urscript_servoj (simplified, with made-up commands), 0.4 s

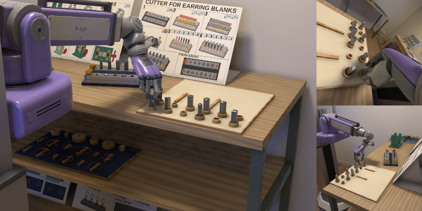R joints 5 78 23 -33 -95 117, 498 -146 50, 0 0 -100, -50 -86 0, 27, tips 15 26 122, 24 69 123, 7 69 123, -8 31 78, -18 32 70. Torso joints 702. Base. Camera -864 -854 626, 83 42 -37, 45 -89 1
servoj([0.0875, 1.3676, 0.023, -0.5770, -1.6635, 2.0444])
rq_move(180)
set_thumb([0.015, 0.026, 0.122])
set_index([0.024, 0.069, 0.123])
set_middle([0.007, 0.069, 0.123])
set_ring([-0.008, 0.031, 0.078])
set_little([-0.018, 0.032, 0.070])
set_torso([0.702])
set_base([0.000, 0.000, 0.0000])

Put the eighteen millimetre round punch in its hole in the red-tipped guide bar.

servoj([0.0877, 1.3661, 0.023, -0.5765, -1.6615, 2.0449])
rq_move(210)
set_thumb([0.015, 0.032, 0.122])
set_index([0.024, 0.063, 0.123])
set_middle([0.007, 0.063, 0.123])
set_little([-0.018, 0.032, 0.071])
